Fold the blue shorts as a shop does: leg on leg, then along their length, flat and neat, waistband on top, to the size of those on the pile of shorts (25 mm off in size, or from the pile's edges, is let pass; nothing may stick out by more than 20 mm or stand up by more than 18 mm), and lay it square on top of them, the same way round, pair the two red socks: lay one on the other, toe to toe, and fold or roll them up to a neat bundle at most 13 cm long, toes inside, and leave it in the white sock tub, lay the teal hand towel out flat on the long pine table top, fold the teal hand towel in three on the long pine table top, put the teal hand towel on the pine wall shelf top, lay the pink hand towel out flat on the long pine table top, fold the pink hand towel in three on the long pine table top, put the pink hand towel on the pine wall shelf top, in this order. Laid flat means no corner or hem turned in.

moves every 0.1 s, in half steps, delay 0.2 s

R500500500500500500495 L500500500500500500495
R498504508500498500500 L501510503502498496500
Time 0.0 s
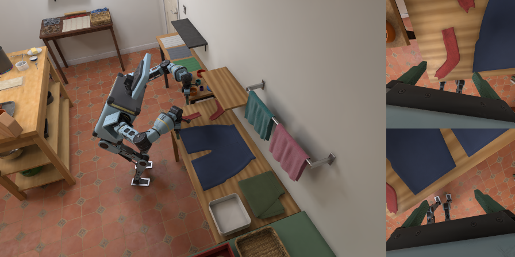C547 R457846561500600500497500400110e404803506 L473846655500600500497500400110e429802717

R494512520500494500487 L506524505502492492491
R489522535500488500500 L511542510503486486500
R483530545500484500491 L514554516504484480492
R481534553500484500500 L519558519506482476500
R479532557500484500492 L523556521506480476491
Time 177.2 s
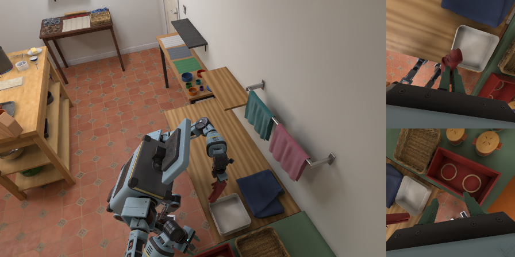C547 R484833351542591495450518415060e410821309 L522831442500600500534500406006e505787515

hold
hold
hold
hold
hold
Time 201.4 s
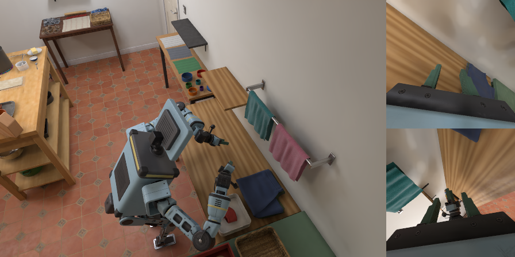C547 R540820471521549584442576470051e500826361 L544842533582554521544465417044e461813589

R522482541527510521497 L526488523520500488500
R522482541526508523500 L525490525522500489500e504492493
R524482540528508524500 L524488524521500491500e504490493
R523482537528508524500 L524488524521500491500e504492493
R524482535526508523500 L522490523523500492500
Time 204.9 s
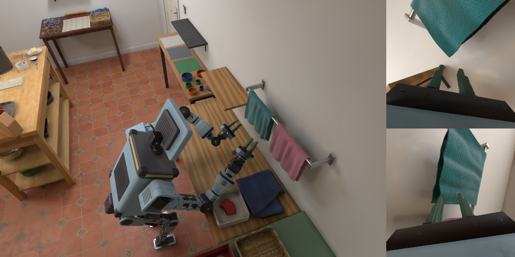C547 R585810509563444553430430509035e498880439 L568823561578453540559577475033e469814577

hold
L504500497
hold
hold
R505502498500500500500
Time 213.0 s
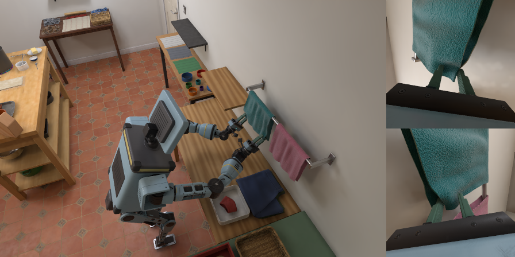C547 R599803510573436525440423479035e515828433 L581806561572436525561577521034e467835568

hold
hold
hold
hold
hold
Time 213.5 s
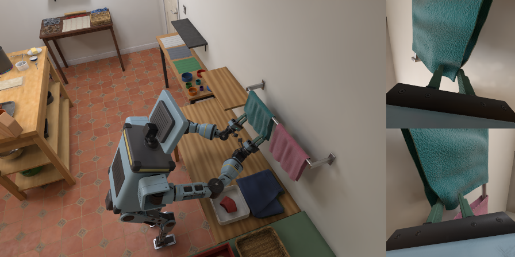C547 R599803510573436525439423479035e515828433 L581806561572436525561577521034e467835568

hold
hold
hold
hold
hold
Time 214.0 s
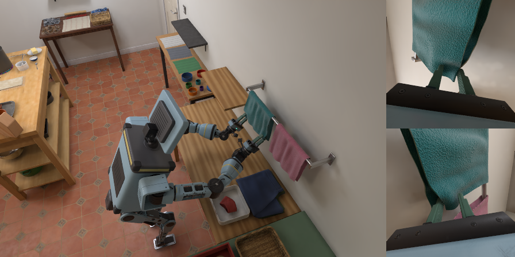C547 R599803510573436525440423479035e515828433 L581806561572436525561577521034e467835567

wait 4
R498506499498500499500 L498506499
R498510499498500499496 L499510497500500500497
R500514500 L501512498
R502512501500500500494 L503512499500500500490
R502510501 L502510501
R504506502500500500494 L504506502500500500496
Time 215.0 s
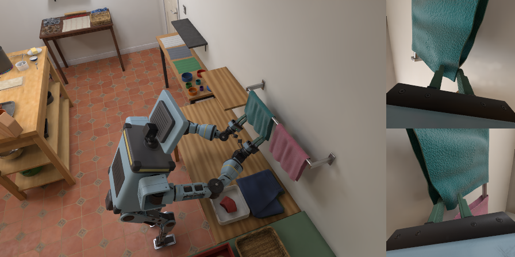C547 R599805510572436525439423480025e515829434 L581808560572436525561577521023e467836567

R504506502 L504504502
R504504502500500500495 L504502502500500500495
R504502500 L504502502500500500496
R504502500500500500495 L504502500500500500496
R504504502 L504504500
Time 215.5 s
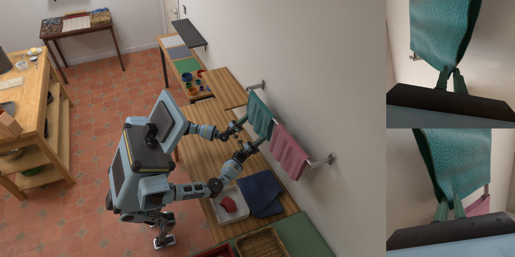C547 R600807510572436525439423480012e514830435 L582809561572436525561577521015e467836565

R504504502500500500494 L504504502500500500496
R504504502 L504504502
R504504502 L504504502500500500495
R502504501
R503504499 L502502501
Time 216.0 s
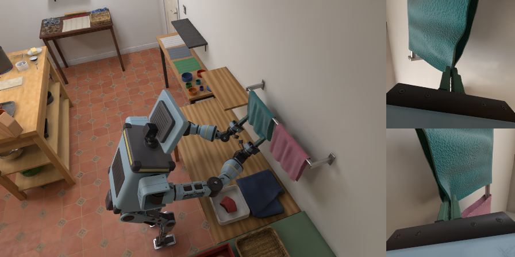C547 R601808511572436525439424480004e514830437 L583810561572436525561577521003e468835564

hold
R500500500
hold
hold
hold
hold
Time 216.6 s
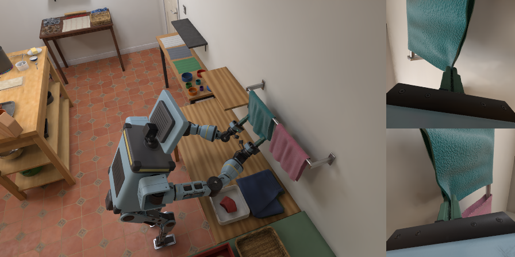C547 R601808511572436525439423480004e514830437 L583810561572436525561577521003e468835563

hold
R487494495 L487494495
R474486489499500502500 L472484492
R462478482 L460474490499500502500e472508553
R451470481501500503500 L453464487501500503500
R451466481501500503500e508492446 L454462485501500503500
R457464482499500502500 L457460487499500502500
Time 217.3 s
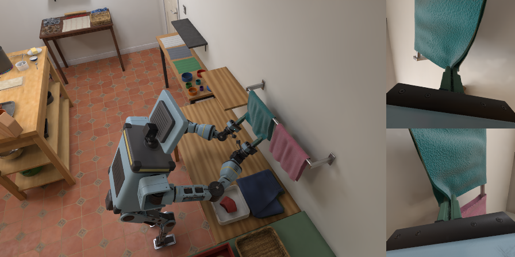C547 R593804508574437525441422480004e516831426 L575805559574437525559578521003e463837574

R466460487499500502500 L465456489499500502500
R473458491 L472452490499500502500
R477452492499500502500 L477448492499500502500
R480450492 L480448492499500502500
R480446492499500502500 L481444492499500502500
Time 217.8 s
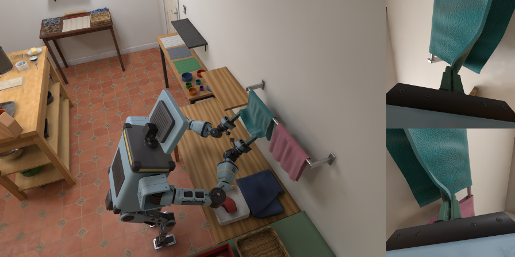C547 R583792504576440526443420481004e517827417 L565791556575439526557579520003e458837581

R481442492e507470488 L483442493498500504500e502474513
R482438495501500503500e507464490 L485440494e504468514
R485436494 L485438494498500504500
R487434495498500504500 L487438495
R487434495 L487436495498500504500
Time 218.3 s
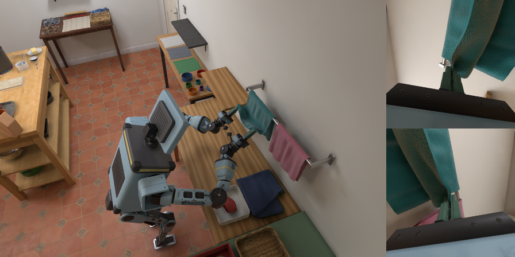C547 R579775502577442526445419481004e519820414 L561775554577442527555581519003e459830584

R487436495499498502500 L488436496
R488436496499498502500e502462496 L488436496501500503500
R488436496499500502500e502458501 L489438494501500503500
R487436495e501462503 L488438496499500502500
R488440496e500466500 L488440496
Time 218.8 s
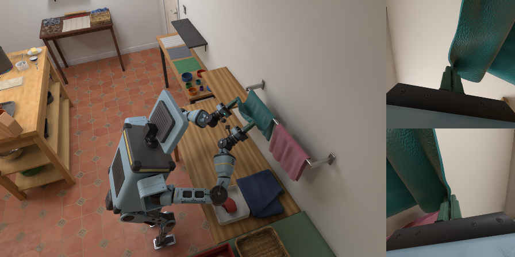C547 R576758501578444527446417482004e519810413 L557758553578443527553582519003e461821585

R490438497 L490438497
R490440497 L490440497
R491438495 L490438497e507458495
R491438495501500498500 L492438498e505456496
R493438496 L493438496501500498500e506458492
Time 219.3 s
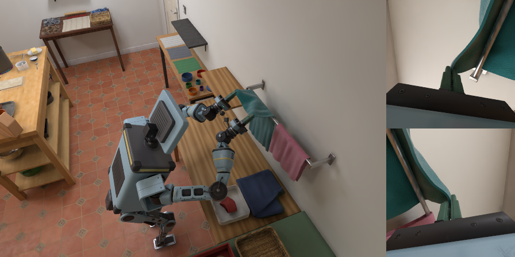C547 R573743501578444527447417482004e519801414 L555743552578443527553582519003e462811584

R493438496 L491438495e504462493
R492438498 L492438498e506462489
R490436497501500498500 L490436497e503460490
R490438497 L492440498501500498500e504458488
R491438495 L491438495e501456489
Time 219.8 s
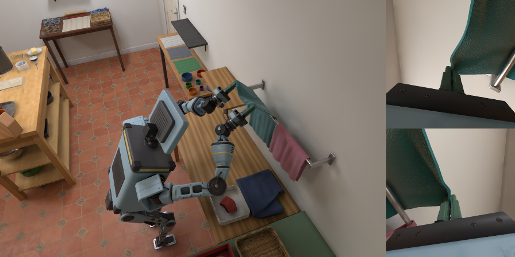C547 R571724500577442526445418482004e518791417 L553724552577442526554582519003e464800582

R488438496501500498500 L491438495e502456488
R488438496 L488438496
R489438494501498498500 L488438498499500497500
R488444496501498498500 L488442496
R487440495502500496500 L488440493502500496500
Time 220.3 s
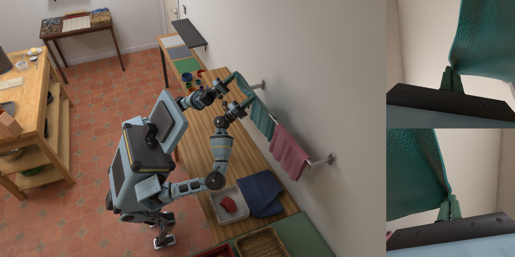C547 R569707499577441526445419481004e515782420 L550708551576441527556581519003e464789578

R485438494503500495500 L485438494503500495500
R485440494e484462510 L484438496501500494500
R483440493500500496500e482460509 L482440495
R481438492501500494500e481464510 L483440493502500496500e490458484
R483440493503500495500 L481440492503500495500e491458482
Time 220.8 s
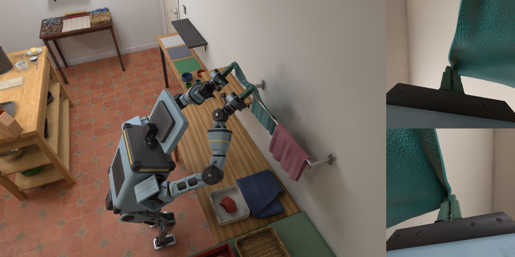C547 R565691497574438525441422480004e511772423 L546691549574438526559578520003e463779573

R481440492502500496500 L480440494503500495500e492460480
R481442492502500496500 L480442494502500496500e491462479
R479442493503500495500 L480440492502500496500e490462477
R479440493503500495500 L480438492501500494500e490464472
R480440492500500496500 L480440492501500494500e485460472
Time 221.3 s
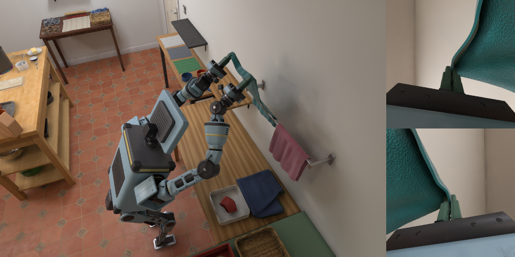C547 R559674496571434524438425478004e506763427 L541674547571434525562575522003e460768567

R480442492500500496500 L477442492503500495500e484460474
R475440491503500495500 L475440491
R475440491503500495500 L475440491502500496500
R477444492 L477442492501500494500
R481454492502500496500 L481454492
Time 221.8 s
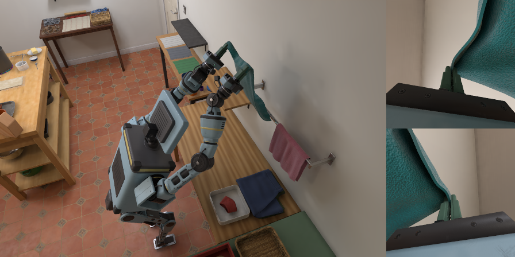C547 R554658493568431523435428477004e498754432 L535658545568431524565572523003e456757559

R485466494 L485466494502500496500
R494482499 L492480498
hold
R502500501
hold
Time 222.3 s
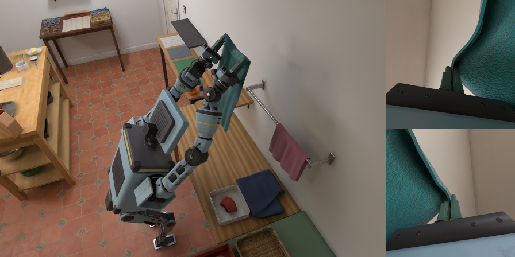C547 R551651493567430523434429477004e492749436 L532652544567429523567571524003e453752553

hold
hold
hold
hold
hold
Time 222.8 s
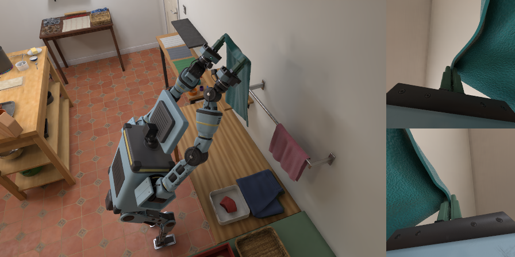C547 R551651493567430523434429477004e492749436 L533652544567429523567571524003e453752553

hold
hold
hold
hold
hold
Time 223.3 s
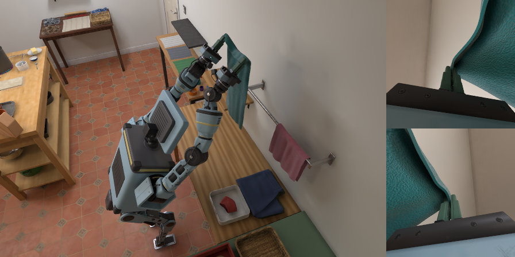C547 R551651493567430523434429477004e492749436 L533652544567429523567571524003e453752553

hold
hold
hold
hold
hold
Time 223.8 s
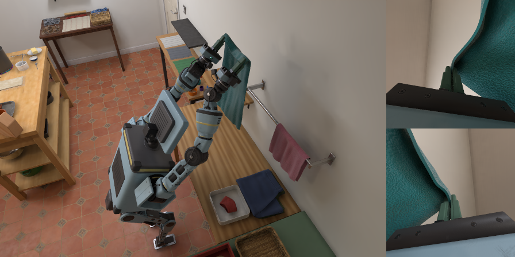C547 R551651493568430523434429477004e492749436 L533652544567429523567571524003e453752553

hold
hold
hold
hold
hold
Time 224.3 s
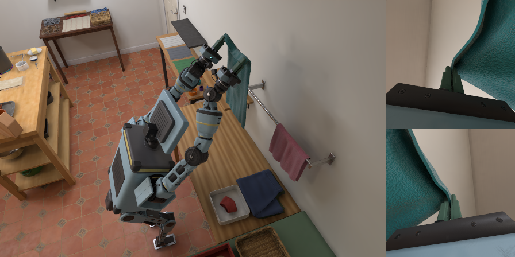C547 R551651493568430523434429477004e492749436 L533652544567429523567571524003e453752553

hold
hold
hold
hold
hold
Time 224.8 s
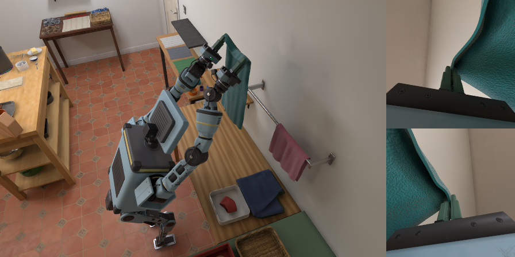C547 R551651493568430523434429477004e492749436 L533652544567429523567571524003e453752553

hold
hold
hold
hold
hold
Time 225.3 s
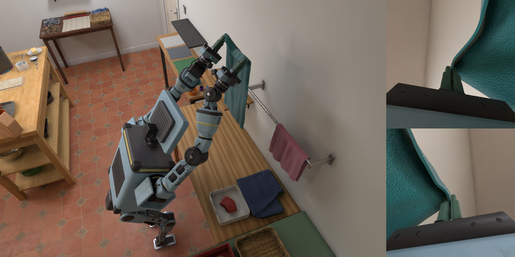C547 R551651493568430523434429477004e492749436 L533652544567429523567571524003e453752553

hold
hold
hold
hold
hold
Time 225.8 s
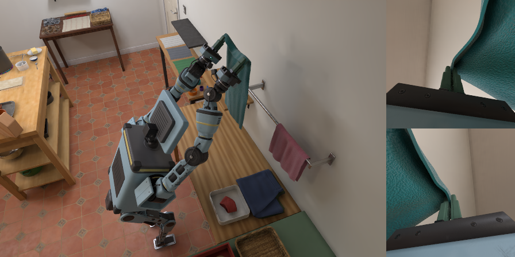C547 R551651493568430523434429477004e492749436 L533652544567429523567571524003e453752553

hold
R502516501499500502500 L502516501499500502500
R506532501497500505500 L505532503497500505500
R512550502495500509500 L513550505495500509500
R512560504497500510500 L515560506496500512500
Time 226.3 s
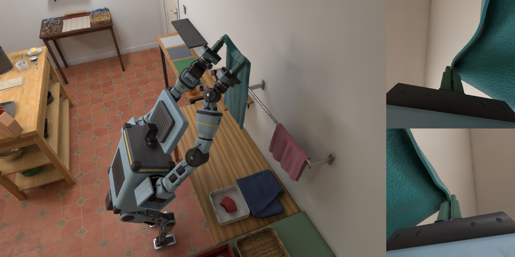C547 R552656493569432524436427478004e495751433 L533656545569432524565573522003e454754556

R513564505496500512500 L515566506496500512500
R513564505495500513500 L512566507495500513500
R513564505495500513500e522522471 L513564505495500513500
R513564505496500512500 L515564506495500513500
R513564505496500512500 L515566506493500512500
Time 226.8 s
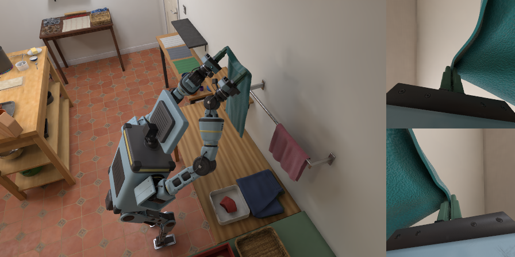C547 R555672494576441526444420481004e503759425 L536672546576440526556580520003e458764566

R515566506495500513500 L517566507493500512500
R515564506495500513500 L516564504495500513500e501526523
R515564506495500513500 L515564506495500513500e499524524
R515564506493500512500 L515564506495500513500
R515564506493500512500 L515564506495500513500
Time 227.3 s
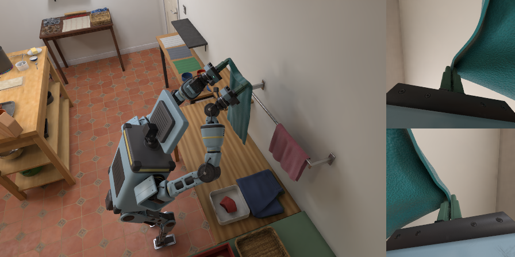C547 R559690495583451528454413484004e508766420 L541690547582451529547587516002e459772573

R515564506495498513500e512520486 L515566506495500513500
R517564507496500512500e510520485 L516566504495500513500
R515564506496500512500 L515564506496500512500
R515566506496500512500 L517564507496500512500
R516566504496500512500 L517566507496500512500
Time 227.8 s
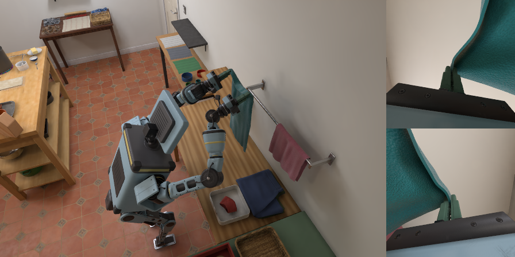C547 R563710497588463530465407488004e511773416 L545710549588463530535593512002e461780578

R517566507496500512500 L516568504494500511500
R517566507496500512500 L516568504494500511500
R515566506496500512500 L515566506496500512500e501524512
R515566506496500512500 L515566506496500512500e497524514
R517566507496500512500 L515566506496500512500
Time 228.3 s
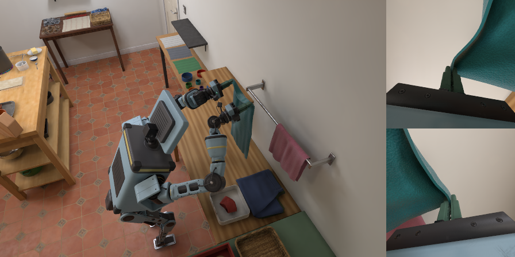C547 R567728498591473532475404491004e515780414 L549728550591473532526596509002e461789581

R519568508496500512500 L519568508495500513500
R520562506496500512500e505520494 L519562508496500512500
R520562506494500511500e504514493 L520564506496500512500
R520560508494500511500 L520562506496500512500
R522560509496500512500 L521560507496500512500
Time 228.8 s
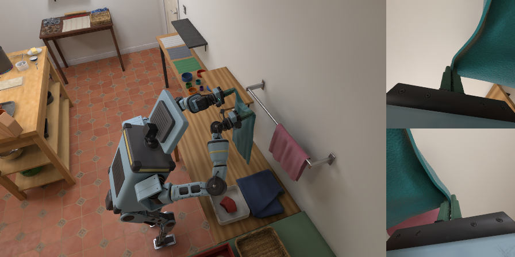C547 R572744499593483532484401495004e517787412 L554744552593483532516599505002e462797584

R524560510496500512500 L525560509496500512500
R528558510497500510500 L528556510494500511500
R532556512497500510500 L533556511495500509500
R538554513497500510500 L536554512497500510500
R538550513496500507500 L538552513497500510500
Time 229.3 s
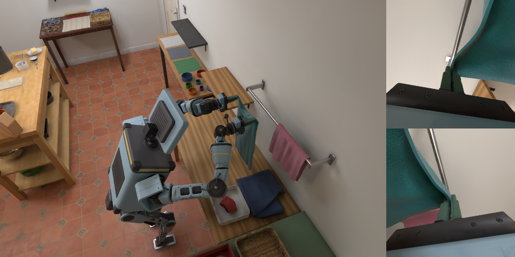C547 R580762503594495533495400498004e518793413 L562762554594494533505600501002e463804584

R533542511496500507500 L532542512496500507500
R525530509 L525532509497500505500
R513516505 L512516507e500498500
R504506502499500502500
hold
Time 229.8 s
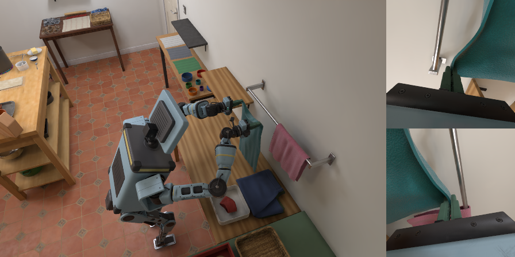C547 R587770505595499533499400500004e519798416 L569770557594500533500600500002e464807582

L498498499
hold
hold
hold
hold
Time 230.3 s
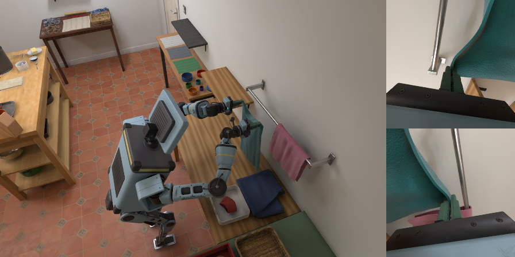C547 R587770505595500533500400500004e519797416 L569770557594500533500600499002e464806582

hold
hold
hold
hold
hold
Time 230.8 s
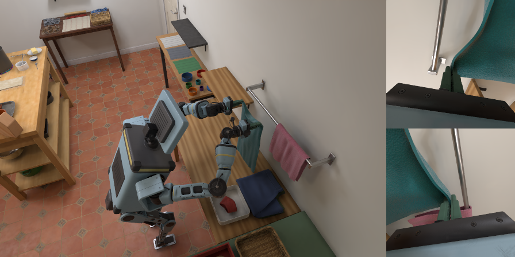C547 R587770505595500533500400500004e519797416 L569770557594500533501600499002e464806582

hold
hold
hold
hold
hold
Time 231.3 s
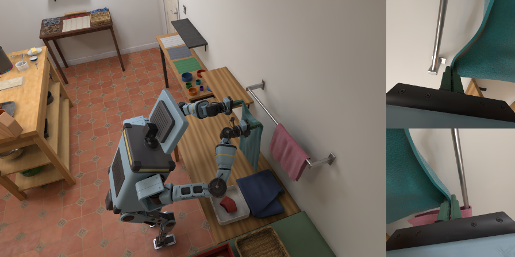C547 R587770505595500533500400500004e519797416 L569770557594500533501600499002e464806582

hold
hold
hold
hold
hold
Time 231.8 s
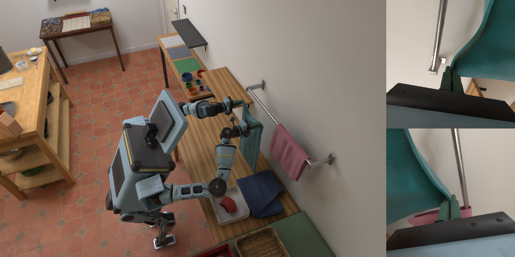C547 R587770505595500533500400500004e519797416 L569770557594500533500600499002e464806582

hold
hold
hold
hold
hold
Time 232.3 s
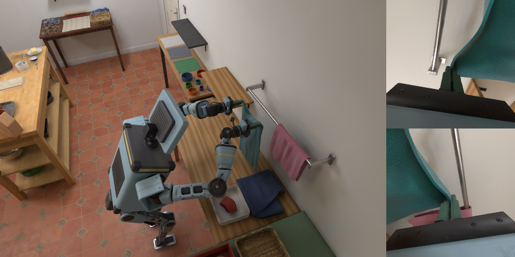C547 R587770505595500533500400500004e519797416 L569770557594500533501600499002e464806582

hold
hold
hold
hold
hold
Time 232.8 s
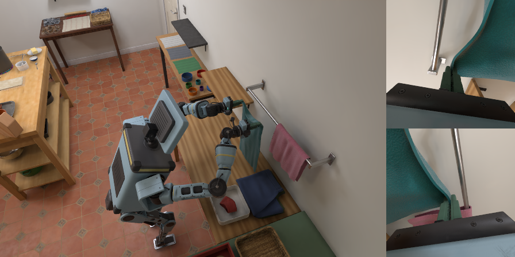C547 R587770505595500533500400500004e519797416 L569770557594500533501600499002e464806582

hold
hold
hold
hold
hold
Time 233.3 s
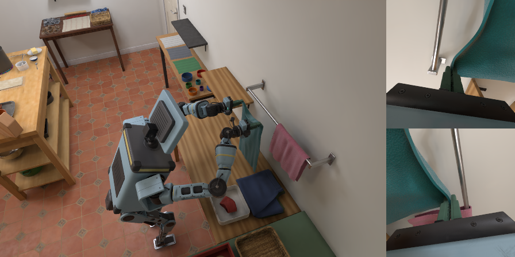C547 R587770505595500533500400500004e519797416 L569770557594500533501600499002e464806582

hold
hold
hold
hold
hold
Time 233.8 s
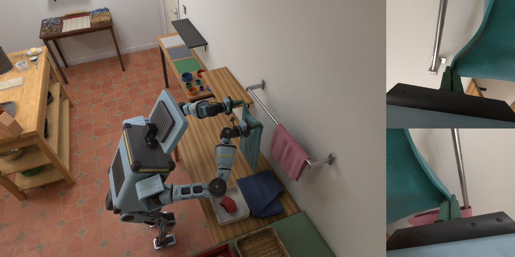C547 R587770505595500533500400500004e519797416 L569770557594500533501600499002e464806582

hold
R505502503 L505500503
R513502505 L513498505
R520504508 L520498508
R525504509e499496511 L525498509
R526506511e499498515 L527498509
R526504511502500501500e500500518 L527496509502502501500
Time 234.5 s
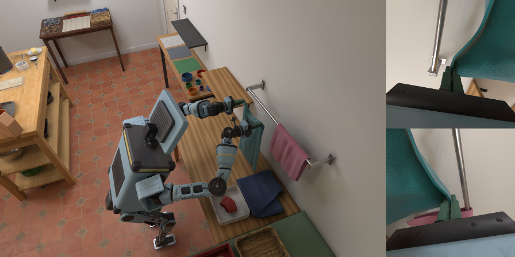C547 R590771506595500533500400501004e519797418 L572770558594500533500600499002e465805580

R527504509e499498515 L526496511
R527504509 L527500512
R527496509 L527492509
R527504509 L527504509
R527502509 L527500509
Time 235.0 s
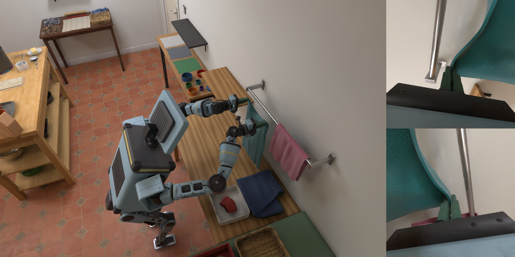C547 R598772509595500533500400500004e518797423 L580769561595500532500600500002e467803576

R527500509 L526500511
R527500509 L525500509
R526500511 L527500509
R527502509 L527500509
R527502509 L527500509
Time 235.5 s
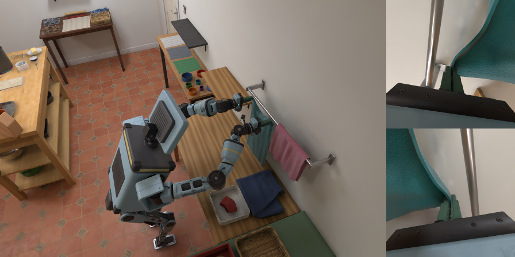C547 R605772511595500533500400500004e518796430 L587769563595500532500600500002e470801571

R527500509 L527502509
R525500509 L525500509
R520500508 L520500508
R515500506 L515500506
R508500502 L507502504
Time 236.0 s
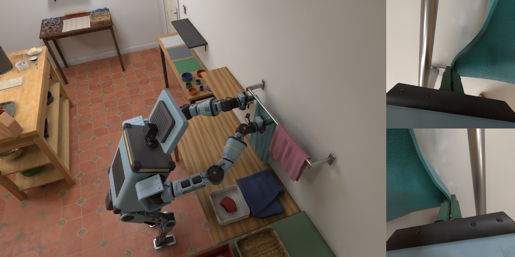C547 R613772514595500533500400500004e516795438 L595769566595500532500600500002e472797563

hold
R500500500
hold
L500500500
hold
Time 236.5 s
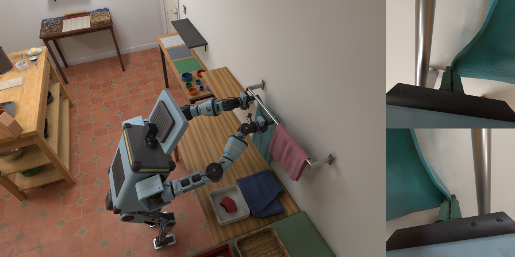C547 R614772514595500533500400500004e515795439 L596769566595500532500600500002e473797562

hold
R498508499 L498506499
R496516500 L496512500499498502500
R492522498 L492518498
R487520495 L487518495
